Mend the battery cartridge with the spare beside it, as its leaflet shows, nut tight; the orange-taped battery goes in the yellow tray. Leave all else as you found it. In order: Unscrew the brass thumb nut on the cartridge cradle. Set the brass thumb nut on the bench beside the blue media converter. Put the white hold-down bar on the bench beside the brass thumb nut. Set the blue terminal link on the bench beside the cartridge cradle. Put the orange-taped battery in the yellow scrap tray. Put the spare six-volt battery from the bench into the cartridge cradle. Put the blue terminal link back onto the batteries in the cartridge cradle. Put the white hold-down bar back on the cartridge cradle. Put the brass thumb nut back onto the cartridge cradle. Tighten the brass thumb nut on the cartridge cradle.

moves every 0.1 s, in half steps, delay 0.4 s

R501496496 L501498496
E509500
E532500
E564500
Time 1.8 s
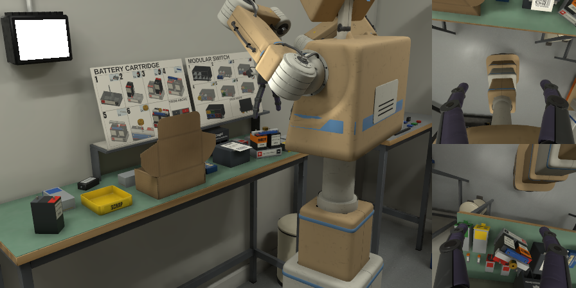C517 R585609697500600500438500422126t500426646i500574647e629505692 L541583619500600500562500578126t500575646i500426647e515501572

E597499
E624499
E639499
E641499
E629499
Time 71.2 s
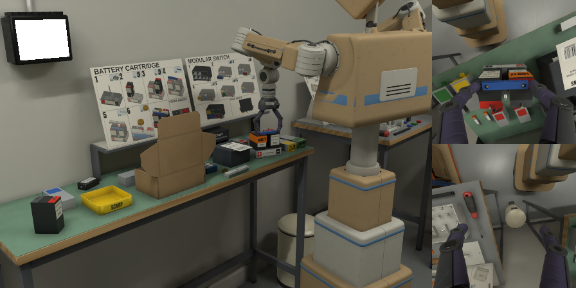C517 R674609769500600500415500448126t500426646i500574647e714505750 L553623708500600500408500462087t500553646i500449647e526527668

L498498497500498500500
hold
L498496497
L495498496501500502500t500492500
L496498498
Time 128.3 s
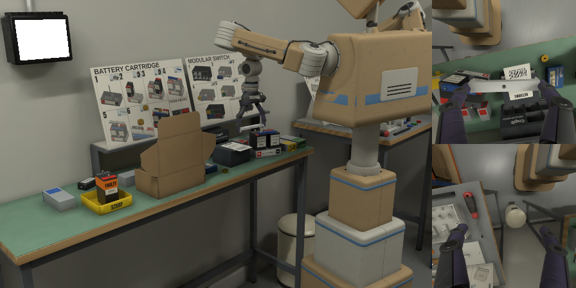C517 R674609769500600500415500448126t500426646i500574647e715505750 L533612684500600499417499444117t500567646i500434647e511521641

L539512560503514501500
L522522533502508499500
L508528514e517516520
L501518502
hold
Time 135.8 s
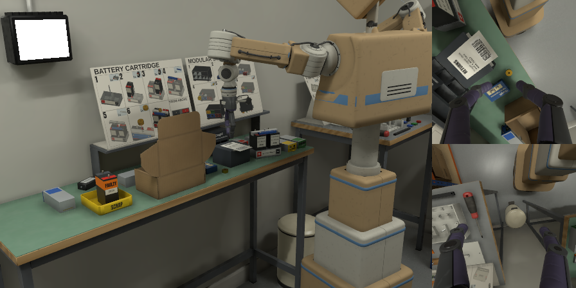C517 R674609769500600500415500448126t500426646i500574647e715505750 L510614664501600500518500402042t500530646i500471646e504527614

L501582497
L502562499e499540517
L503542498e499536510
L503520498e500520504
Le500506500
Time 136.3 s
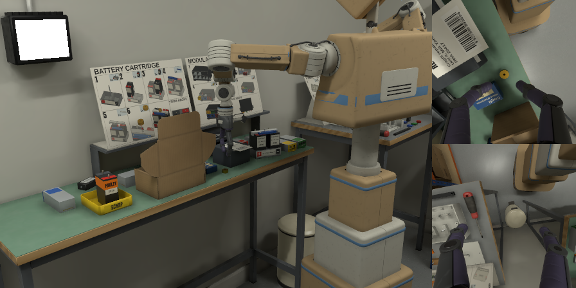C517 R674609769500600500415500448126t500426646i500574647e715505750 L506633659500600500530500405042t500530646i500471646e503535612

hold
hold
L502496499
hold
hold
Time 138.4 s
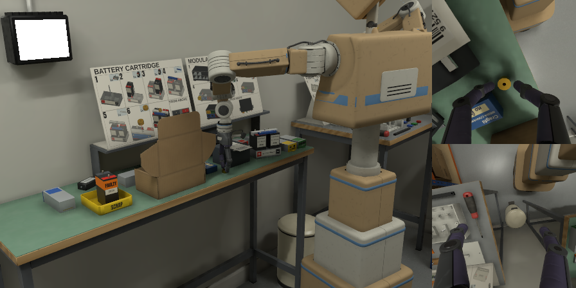C517 R674609769500600500415500448126t500426646i500574647e715506750 L505647658500600500530500404033t500525646i500476646e503544615

Lt500497499i500506498
Lt500487495i500520491
Lt500478490i500533483
Lt500475488i500536480
L503494498t500474487
L503492498
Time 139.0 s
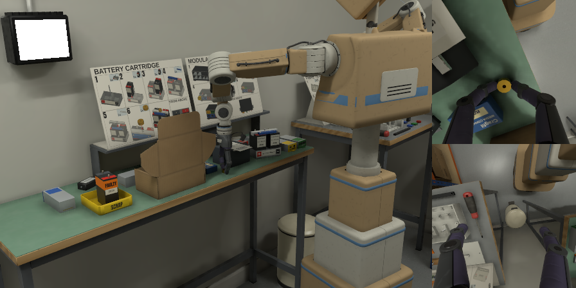C517 R674609769500600500415500448126t500426646i500574647e715506750 L505649658500600500530500405022t500520646i500481647e503545616

L502488499t500475488
L502482499
L502472499
L502468499
L501478497
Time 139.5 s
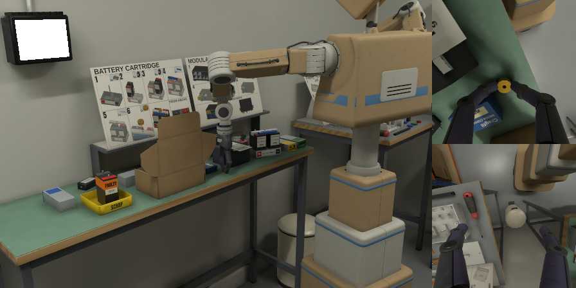C517 R674609769500600500415500448126t500426646i500574647e715506750 L505649658500600500530500405018t500518645i500483646e503545616

hold
L502496499
hold
L502492499
L502474499
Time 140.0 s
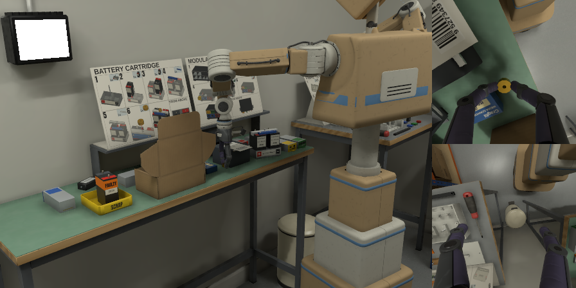C517 R674609769500600500415500448126t500426646i500574647e715506750 L505643658500600500530500405018t500518645i500483646e503543614

L503448498
L503422498e501464486
L502406499
L503402501
L508408505e503456498
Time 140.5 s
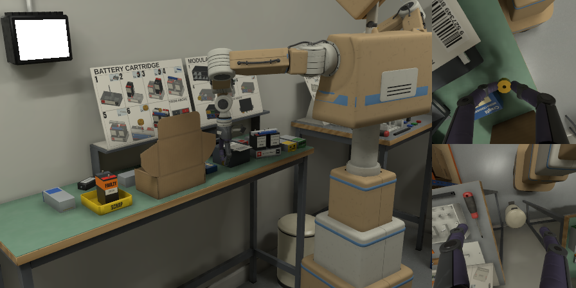C517 R674609769500600500415500448126t500426646i500574647e715506750 L505640658500600500530500405018t500518645i500483646e503542613

L520428521e505448523
L535452538499498498500e506454548
L551476558500496500500e507470573
L563492572500496500500e509480588
L568498578500496500500e515486598
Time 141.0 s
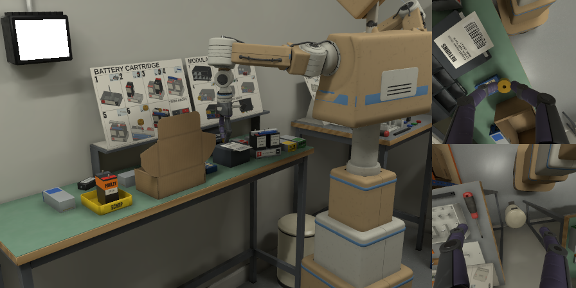C517 R674609769500600500415500448126t500426646i500574647e714505750 L506616660500600501530501405018t500518645i500483646e504532608

L567496576500494500500e520490595
L568496578502494499500e527494594
L566498574502496499500e533498590
L566498574502496499500e542494589
L567496576502494499500e549498588
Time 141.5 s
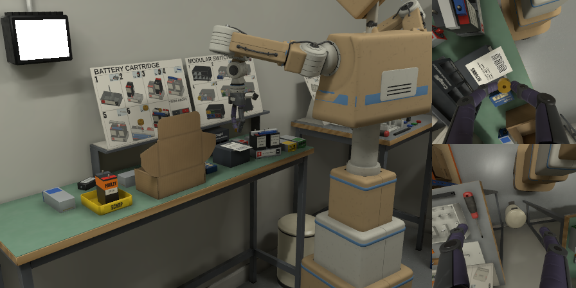C517 R674609769500600500415500448126t500426646i500574647e714505750 L520612678500600500534500406018t500518645i500483646e506523627

L567496576502494499500e554502584
L565498573502496499500
L556500565502496499500
L546504552
L529516532
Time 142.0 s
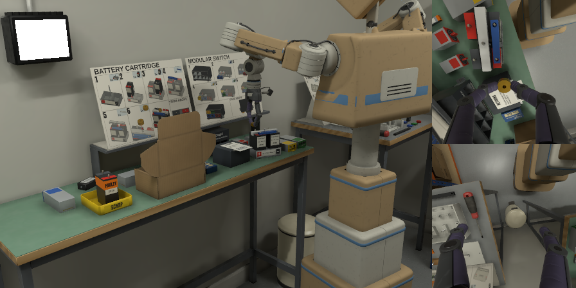C517 R674609769500600500415500448126t500426646i500574647e715505750 L538612699500600500539500408018t500518645i500483646e516522652

L513522513501498502500
L503516501
L500504496502500499500
hold
hold
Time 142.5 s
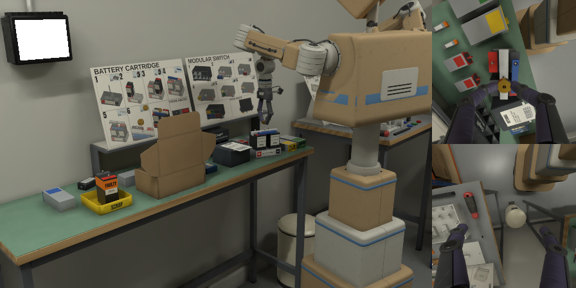C517 R675609770500600500415500448126t500426646i500574647e715505750 L550614713500600500541499409018t500518645i500483646e528524668

hold
hold
hold
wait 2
L497498495
hold
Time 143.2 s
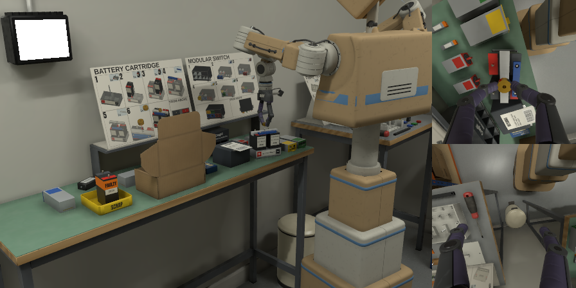C517 R674609770500600500415500448126t500426646i500574647e715505750 L550616714500600500541500409018t500518645i500483645e528526669

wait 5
L498506497
L497516495
L499516494
L500510496
L501504497
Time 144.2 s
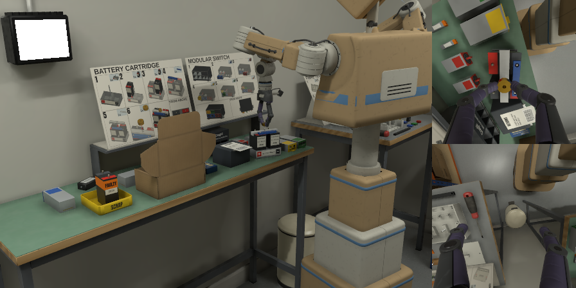C517 R674609769500600500415500448126t500426646i500574647e715505750 L550617714500600500541500409018t500518645i500483646e528526668

hold
hold
hold
L500498496500546500500
L500498496501590502500e509482504
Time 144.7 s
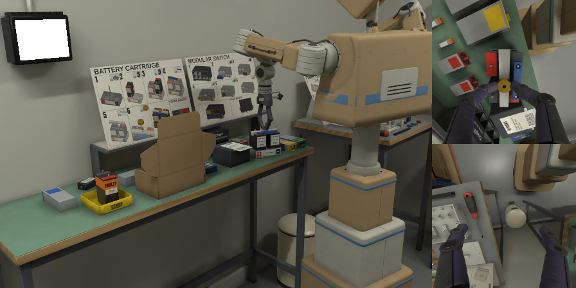C517 R674609770500600500415500448126t500426646i500574647e715505750 L549620713500600500541500409018t500518645i500483646e528528669

L500498496501606502500
L500498496500608500500
L500500496500608500500e512480504
L500500496500610500500
L500498496500610500500
L500500496500608500500
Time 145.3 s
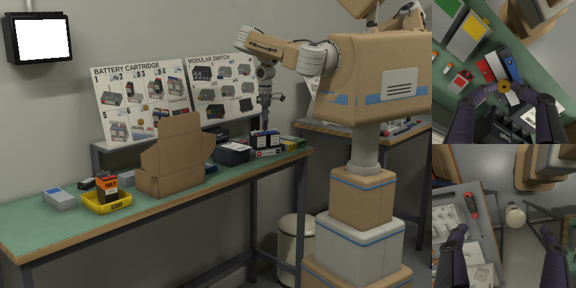C517 R674609770500600500415500448126t500426646i500574647e715505750 L550620713500600500499500400018t500518645i500483646e529525669

L500500496500610500500e508496505
L499498494500610500500e502504503
L499500494500608500500
L499500494501610502500e502506503
L499498494501612502500
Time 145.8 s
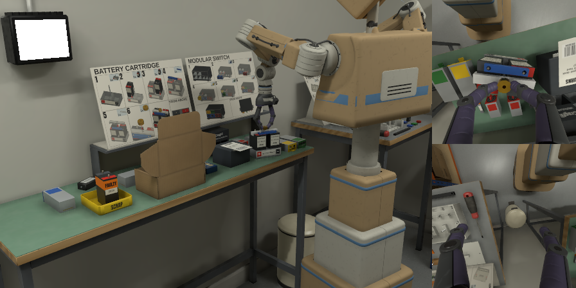C517 R674609770500600500415500448126t500426646i500574647e715505750 L550621713500600500410500456018t500518645i500483646e532520670

L497500495500608500500e501504502
L497500495500610500500e499508503
L497498495500610500500
L497500495500608500500e502504503
L498500497501610502500
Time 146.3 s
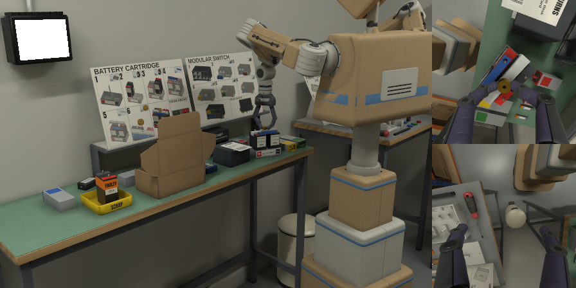C517 R675609770500600500415500448126t500426646i500574647e715505750 L550621713500600500416500554018t500518645i500483646e532520670

L498500497501610502500e499510503
L497498495501610502500
L498498497500608500500e502506503
L498500497500610500500
L498500497500608500500e502504503
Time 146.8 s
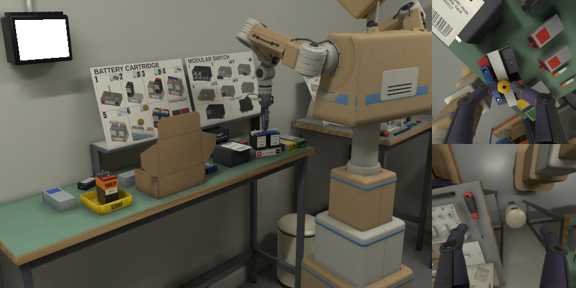C517 R674609770500600500415500448126t500426646i500574647e715505750 L550621713500600500492500600018t500518645i500483645e532520670

L498498497500610500500e499508503
L498500497500608500500
L498500497500610500500
L499498498501608502500
L499500498500600500500
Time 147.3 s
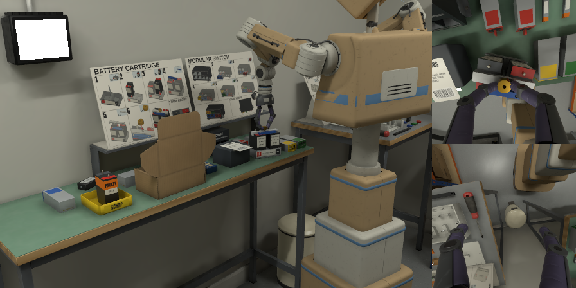C517 R674609770500600500415500448126t500426646i500574647e715505750 L550621713500600500587500550018t500518645i500483646e532520670

L498498497500566500500
hold
L498500497502504499500
hold
hold
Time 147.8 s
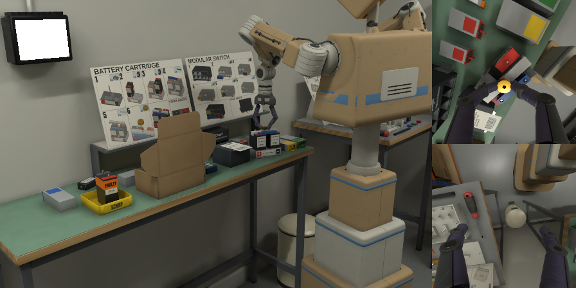C517 R675609769500600500415500448126t500426646i500574647e715505750 L549621713500600500589500455018t500518645i500483646e534517671

L499500498500494500500t500480491i500527487
L499500498500490500500t500493498i500510497
L498498497500488500500t500501500i500499500
L498500497500480500500t500503500i500497500
L501500497500448500500t500504500i500496500
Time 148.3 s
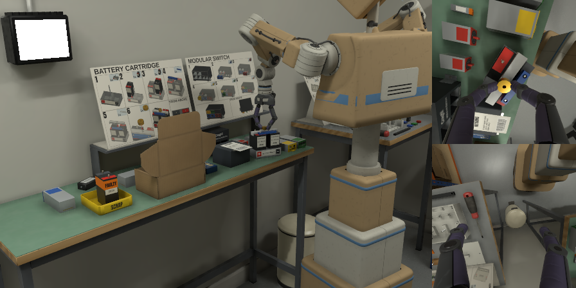C517 R674609769500600500415500448126t500426646i500574647e715505750 L549621713500600500584500445018t500518645i500483646e534516670

L501498497500414500500
L500496496500398500500
L500496496500398500500i500497500
L501498497500396500500
L501498497500396500500t500501500
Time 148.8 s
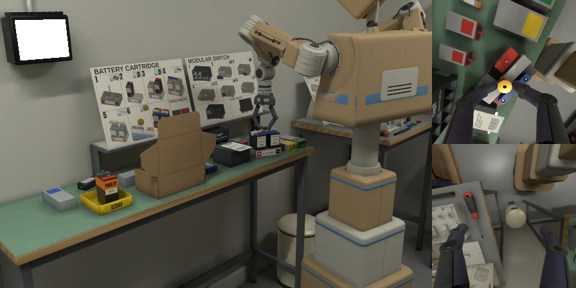C517 R674609770500600500415500448126t500426646i500574647e715505750 L549621713500600500594500465025t500522645i500480646e534518670

L500496496500396500500i500498501
L500498496500394500500
L501498497500396500500
L501498497500396500500
L500496496500398500500
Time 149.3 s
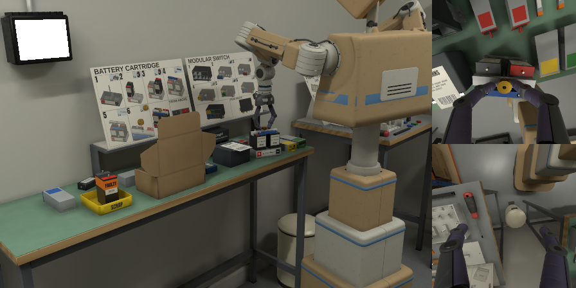C517 R674609769500600500415500448126t500426646i500574647e715505750 L549621713500600500582500557030t500524645i500477646e530523669

L500496496500394500500e501504502
L501498497500398500500
L501498497500396500500e505500504
L500498496500394500500e505502504
L498496497500394500500e504496502
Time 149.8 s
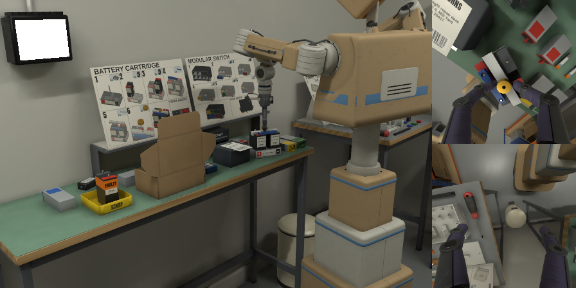C517 R674609770500600500415500448126t500426646i500574647e715505750 L549621713500600500509500600033t500525645i500475647e528529669

L500496496500394500500e505500504
L501496497500396500500e501502502
L501498497502394499500e501504502
L500498496500396500500e501502502
L500498496500396500500e505500504
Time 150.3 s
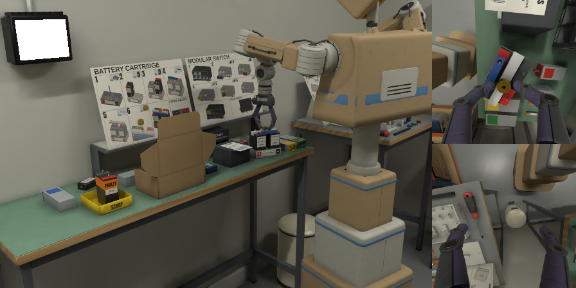C517 R674609770500600500415500448126t500426646i500574647e715505750 L549620713500600500417500555033t500525645i500475647e528529669

L501498497500394500500e505500504
L501496497502396499500e504498502
L498496497502396499500
L498496497500394500500e501502502
L500498496500398500500e505498504
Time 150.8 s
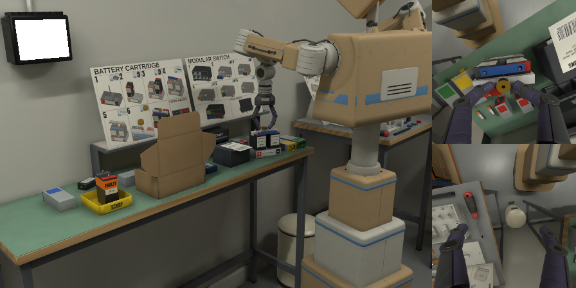C517 R674609769500600500415500448126t500426646i500574647e715505750 L549620713500600500408500462033t500525645i500475647e528528669

L500498496500396500500e504496502
L500498496502394499500
L501496497502396499500e498512501
L500496496500404500500
L501498497500438500500
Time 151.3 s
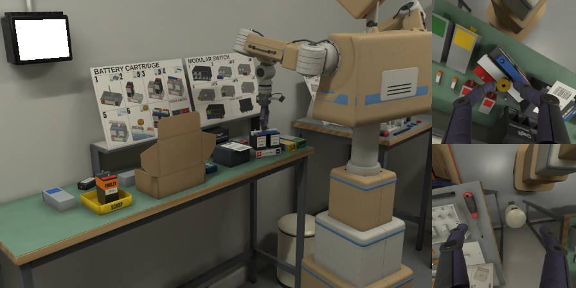C517 R674609769500600500415500448126t500426646i500574647e715505750 L549620713499600500479500402033t500525645i500475647e528528669

hold
hold
hold
Lt500496501i500506500
L498496497
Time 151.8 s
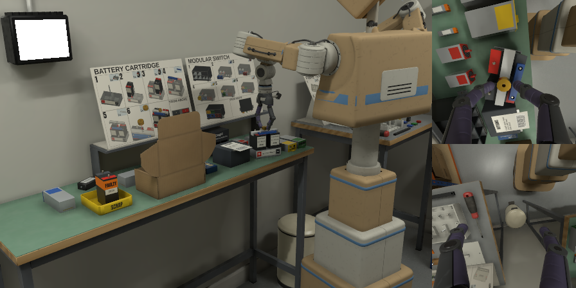C517 R674609769500600500415500448126t500426646i500574647e715505750 L549620713500600500559500419033t500525645i500475647e527531669

Li500506500
Lt500495500i500506500
Lt500494500i500503500
Lt500491497i500512495
Lt500476488i500535481
Lt500463476i500551461
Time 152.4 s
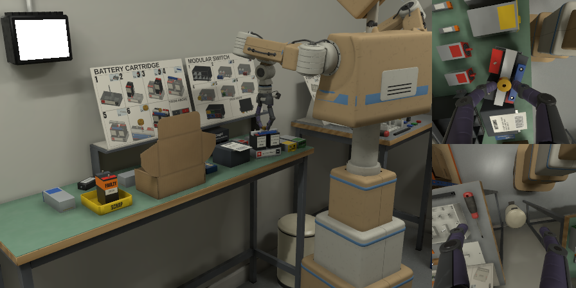C517 R674609769500600500415500448126t500426646i500574647e715505750 L549620713500600500560500420024t500521646i500480647e527531669

L501498497500522500500t500460473i500554455
L501498497500564500500
L502496499502596499500e509480504
L502496499502606499500
L503496498500606500500t500462475
L503496498500604500500
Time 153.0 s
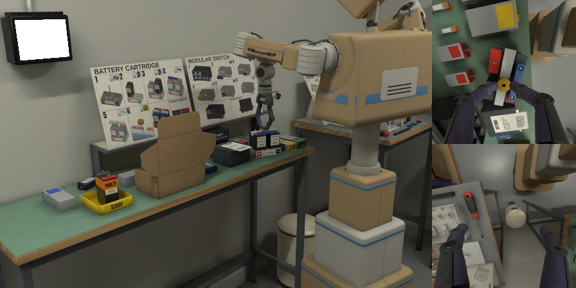C517 R674609769500600500415500448126t500426646i500574647e715505750 L549620713500600500555500416017t500517645i500483646e527531669

L502496496500608500500e513480506
L504496495500608500500
L504496495498606501500
L503496493498606501500
L503496493500606500500
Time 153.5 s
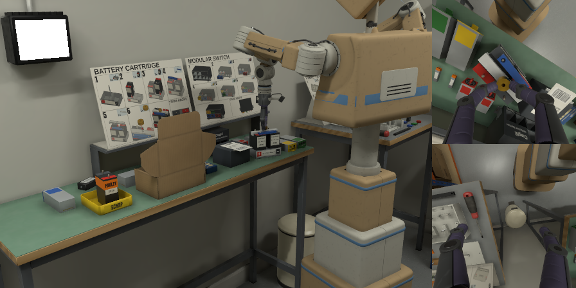C517 R674609769500600500415500448126t500426646i500574647e715505750 L549620713500600500475500403017t500516645i500483646e528526669

L502496492500606500500
L501496490498608501500e508496505
L499496491498608501500e505502504
L498496492498608501500e505502504
L498496492500608500500e504498502
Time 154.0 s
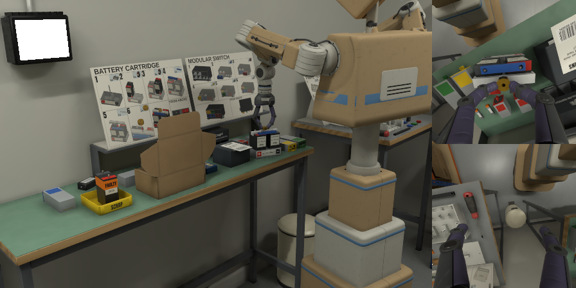C517 R674609770500600500415500448126t500426646i500574647e715505750 L549620714500600501403500477017t500516645i500483646e531521670

L497496490501606502500e502504503
L495496491501608502500e501502502
L495496491499604503500e502504503
L494496494499604503500e505500504
L494496494500606500500e504498502
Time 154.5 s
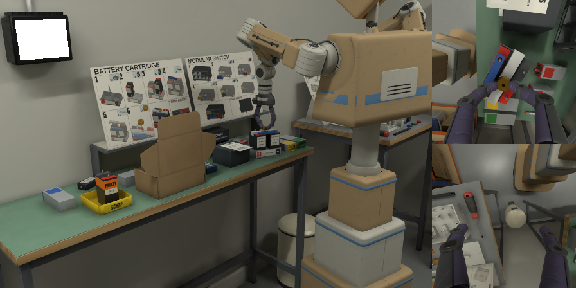C517 R675609770500600500415500448126t500426646i500574647e715505750 L550620714501600500428500569017t500517645i500483646e532520670

L492496495500608500500e503498501
L492496495501606502500e501504502
L493496497501604502500e501502502
L493496497501606502500e501502502
L495496499503606501500e501502502
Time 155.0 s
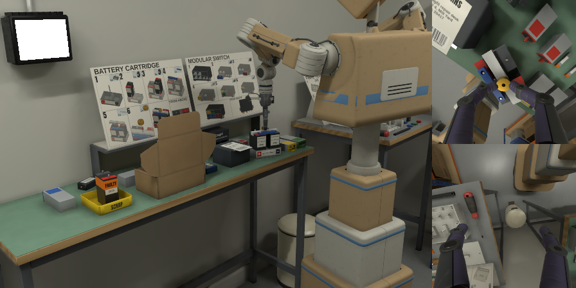C517 R675609769500600500415500448126t500426646i500574647e715505750 L550620713501600500518500598017t500517645i500483646e532520670

L495496499502606499500e501502502
L496496500500608500500
L496496500501606502500
L497496502503606501500
L498496501502582499500
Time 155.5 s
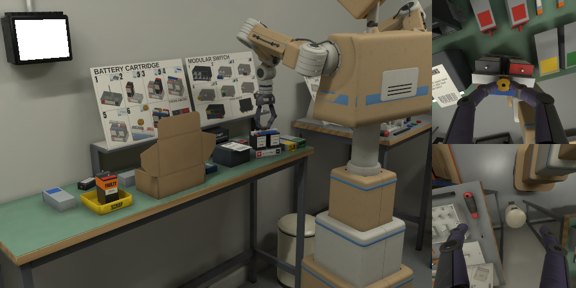C517 R674609769500600500415500448126t500426646i500574647e714505750 L550620713500600500592500539017t500516645i500483646e532520670

L498496501502542499500
hold
hold
L501496502500494500500t500470483i500545470
L501496502500490500500t500489496i500518494
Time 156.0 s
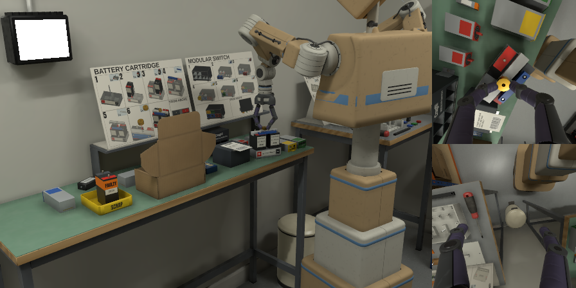C517 R674609769500600500415500448126t500426646i500574647e715505750 L549620713500600500587500450017t500516645i500483646e534517670

L501496502500488500500t500501500i500499500
L500496500502482499500t500503500i500497500
L500496500502450499500t500504500i500495500
L501498497500414500500t500505500i500494500
L500498496500400500500t500505500
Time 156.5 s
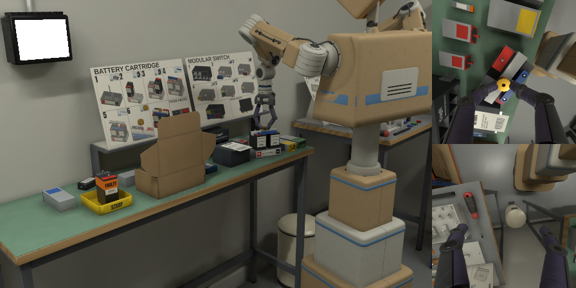C517 R674609769500600500415500448126t500426646i500574647e715505750 L549620713500600500586500448018t500517645i500483646e534517671

L500498496500396500500t500502500i500497500
L498498497500396500500i500499500
L500498496500394500500
L500498496500396500500
L500498496500396500500
